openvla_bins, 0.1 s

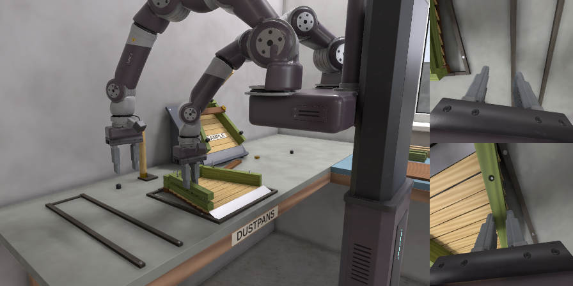R -77 127 956, 1 98 21, -80 13 -58, 21. L -261 71 890, 0 98 21, -82 12 -56, 44. Base. Camera 388, 0 -98 -20

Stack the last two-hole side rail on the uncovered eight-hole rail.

128 129 128 128 128 128 0 128 128 128 128 128 128 120 128 128 128
